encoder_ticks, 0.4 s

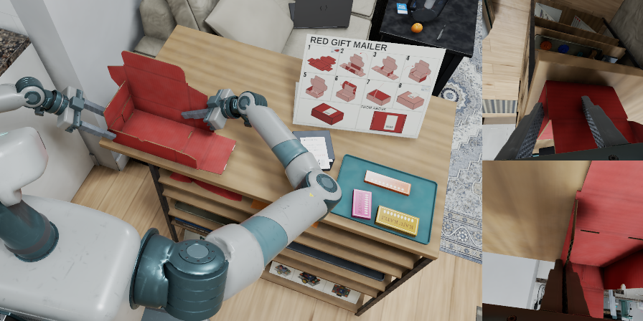R joints 55 33 -66 83 105 -48 -57, 680 -20 925, 11 83 -54, -99 13 0, 3. L joints 60 60 -80 110 91 -41 -34, 582 201 917, 24 -63 -73, 95 31 5, 63. Torso joints 776. Base. Camera -106 -340 2003, 51 9 -85, 21 -98 3
2674,2425,1297,2993,3247,1500,1405,3,2733,2736,1141,3300,3081,1584,1662,63,776,0,0,2048

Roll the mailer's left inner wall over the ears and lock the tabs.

2673,2421,1296,2992,3246,1500,1404,0,2743,2675,1180,3141,3336,1390,1366,75,776,0,0,2048
